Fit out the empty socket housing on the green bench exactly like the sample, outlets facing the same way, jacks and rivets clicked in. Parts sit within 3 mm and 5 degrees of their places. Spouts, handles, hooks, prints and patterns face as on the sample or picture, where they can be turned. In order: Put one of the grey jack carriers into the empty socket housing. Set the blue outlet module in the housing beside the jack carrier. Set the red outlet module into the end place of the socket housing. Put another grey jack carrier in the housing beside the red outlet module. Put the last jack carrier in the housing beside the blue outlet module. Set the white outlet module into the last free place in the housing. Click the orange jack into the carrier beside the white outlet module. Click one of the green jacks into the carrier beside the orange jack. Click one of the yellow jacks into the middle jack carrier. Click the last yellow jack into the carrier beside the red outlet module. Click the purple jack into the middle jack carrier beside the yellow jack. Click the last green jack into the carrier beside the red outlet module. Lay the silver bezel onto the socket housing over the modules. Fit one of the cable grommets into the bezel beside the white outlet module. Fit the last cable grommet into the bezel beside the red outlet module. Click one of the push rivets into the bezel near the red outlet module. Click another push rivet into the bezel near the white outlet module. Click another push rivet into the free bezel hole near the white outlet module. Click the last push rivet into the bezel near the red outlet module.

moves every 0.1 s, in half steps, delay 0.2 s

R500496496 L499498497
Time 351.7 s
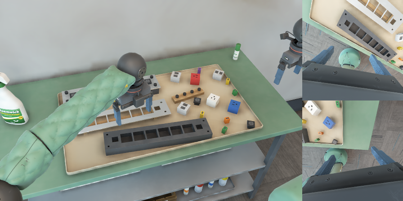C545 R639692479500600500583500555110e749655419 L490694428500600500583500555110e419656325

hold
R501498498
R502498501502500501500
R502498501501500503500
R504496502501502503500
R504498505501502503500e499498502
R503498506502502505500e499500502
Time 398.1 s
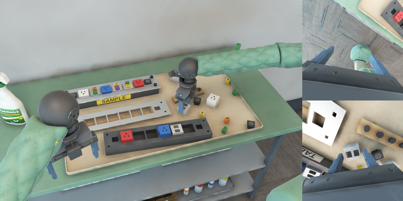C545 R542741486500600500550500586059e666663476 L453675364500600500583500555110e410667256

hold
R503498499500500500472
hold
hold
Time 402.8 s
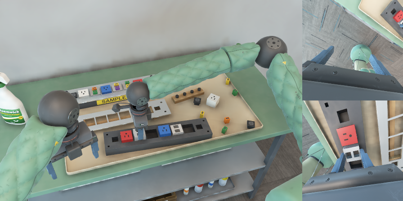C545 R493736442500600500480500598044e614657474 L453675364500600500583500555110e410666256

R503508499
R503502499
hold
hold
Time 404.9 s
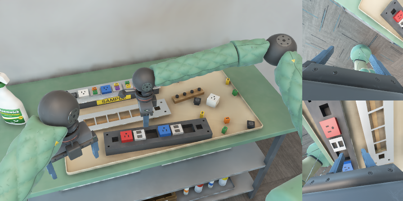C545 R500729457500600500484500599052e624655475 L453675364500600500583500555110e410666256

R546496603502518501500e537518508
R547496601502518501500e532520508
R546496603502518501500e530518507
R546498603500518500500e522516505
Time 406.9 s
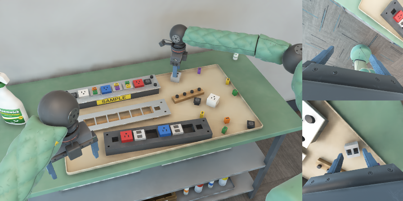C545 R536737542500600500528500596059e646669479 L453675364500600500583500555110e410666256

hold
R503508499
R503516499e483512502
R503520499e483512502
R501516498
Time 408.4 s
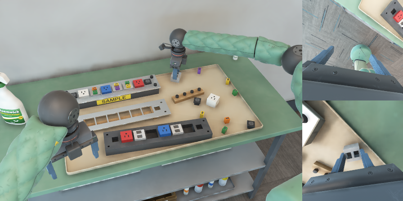C545 R536742542500600500528500596044e646671480 L453675364500600500583500555110e410666256

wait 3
R501494498
R503480499
R502460496
R499432488499498502500e488480496
R495414475499496502500e488466494
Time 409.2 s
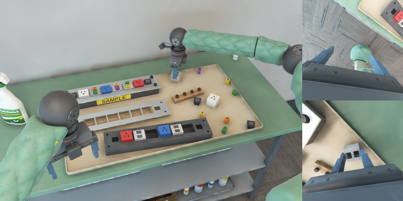C545 R536740542500600500528500596044e646670480 L453675365500600500583500555110e410666256

R486420448500494500500
R478446421500492500500
R472472402500490500500
R469488394500486500500e489492499
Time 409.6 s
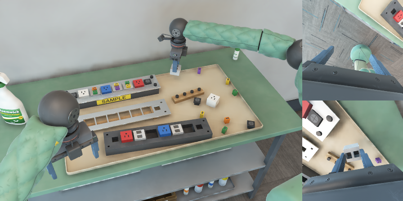C545 R534725534500600500524500597044e648663478 L453675364500600500583500555110e410666256

R469498394498484499500e485492499
R468498391498482499500e480492499
R468498391499482502500e478494500
R468498391499482502500e475498501
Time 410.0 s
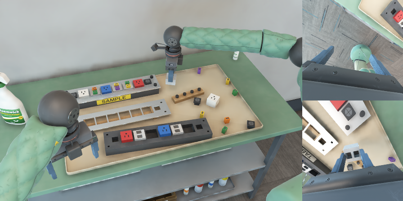C545 R527723512500600500514500599044e649659477 L453675364500600500583500555110e410666256

R470498392498482499500e470498501
R470498392498482499500e464496500
R469496394500482500500e460496499
R469496394499482502500e458496499
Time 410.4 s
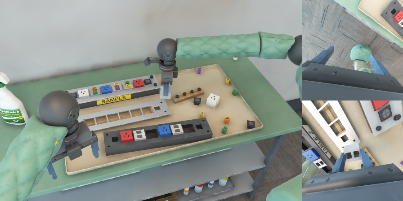C545 R520723489500600500501500600044e646657476 L453675364500600500583500555110e410666256

R468498391499482502500e454494499
R470498392498484499500e447494498
R469500394498488499500e444494496
R469506399500490500500e442496495
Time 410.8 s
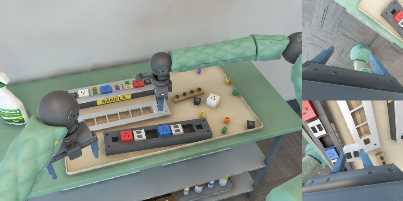C545 R513723467500600501488499599044e640654476 L453675364500600500583500555110e410666256

R476516416499492502500
R485524438499494502500
R492530467
R499526488
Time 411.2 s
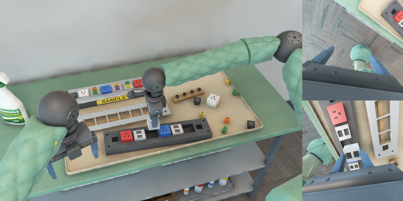C545 R507726447500600500481500598044e630652474 L453675364500600500583500555110e410666256

R504516497
R503504499
hold
hold
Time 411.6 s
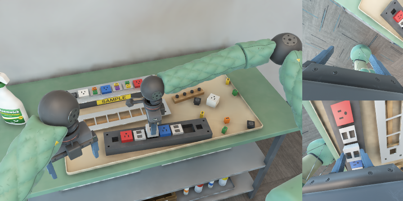C545 R506731445500600500481500598044e627655475 L453675365500600500583500555110e410666256

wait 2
R504498502
R504500502
R502504501
R503506499
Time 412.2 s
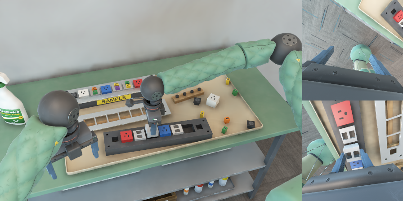C545 R506731445500600500481500598044e627655475 L453675364500600500583500555110e410666256

R503508499
R503508499
R503510499e487506500
R503510499
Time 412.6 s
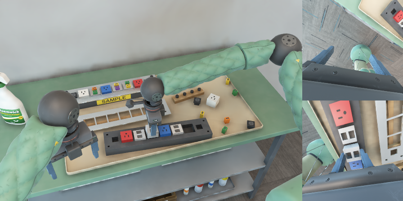C545 R506733445500600500481500598044e627656475 L453675364500600500583500555110e410666256

R503508499
R503510499
R503510499
R503508499
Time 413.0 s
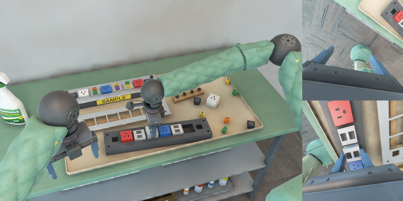C545 R506735445500600500481500598044e626656475 L453675364500600500583500555110e410666256

R503508499
R503508499
hold
hold
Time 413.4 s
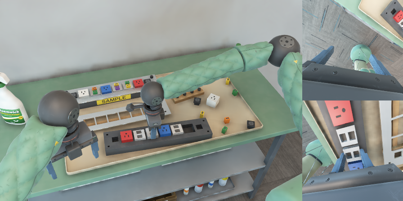C545 R506738445500600500481500598044e626658476 L453675364500600500583500555110e410666256

R503498499500500500510
R503498499500500500508
hold
hold
hold
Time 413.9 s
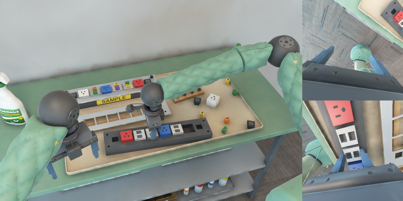C545 R506738445500600500481500598044e626658476 L453675364500600500583500555110e410666256

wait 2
R502494501
R502488501
R504472500
R516458508
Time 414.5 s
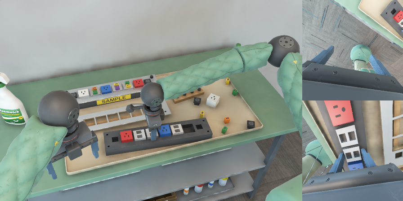C545 R506738445500600500481500598052e626658476 L453675364500600500583500555110e410666256

R540450527500504500500e538486500
R564456546500510500500e564490502
R583472561500518500500e584500503
R593490568500522500507e591510502
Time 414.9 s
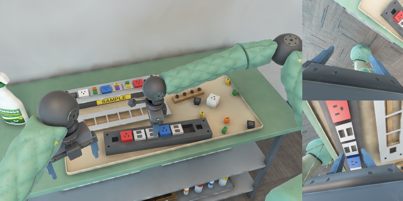C545 R509731447500600500482500598052e631655476 L453675364500600500583500555110e410666256

R593496568500528500500e588514500
R594496571500532500500e591516498
R595498569500534500500e589518494
R593500568500536500500e586518490
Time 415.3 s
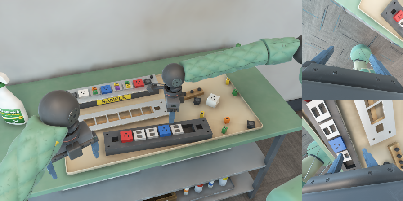C545 R527728461500600500497500600059e652655475 L453675365500600500583500555110e410666256

R595496569500536500500e585518488
R593496568500534500500e579520487
R597498570501534498500e578522484
R593500568501532498500e572522483
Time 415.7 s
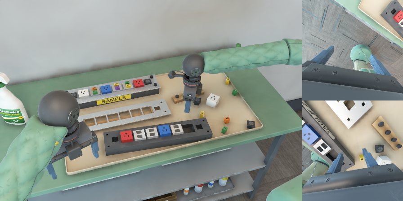C545 R546728476499600500523500597059e672658473 L453675364500600500583500555110e410666256

R593500568500530500500e568524481
R586506565500524500500e558524483
R568520551500516500500e542524488
R549528536501510498500
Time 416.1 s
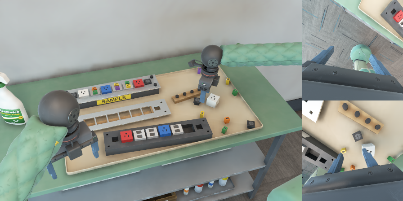C545 R566728491500600500545500589059e691662468 L453675365500600500583500555110e410666256

R527530518501506498500
R509524505
R501512498
R502504496
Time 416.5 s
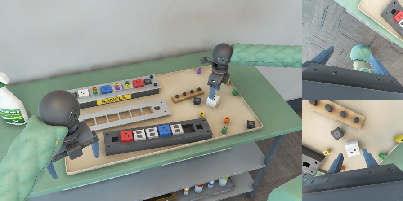C545 R577734499500600500553500585059e699667466 L453675365500600500583500555110e410666256

hold
R501498498
hold
hold
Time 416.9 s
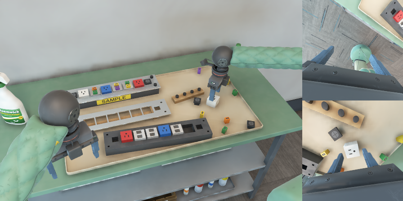C545 R577736499500600500553500585059e699668466 L453675365500600500583500555110e410666256

hold
hold
R499498497
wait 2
R501496498
hold
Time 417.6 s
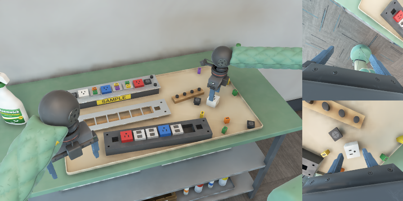C545 R577736499500600500553500585059e698668466 L453675365500600500583500555110e410666256

R501498498
R501508498
R501518498
R501524498
R501522498
R501514498
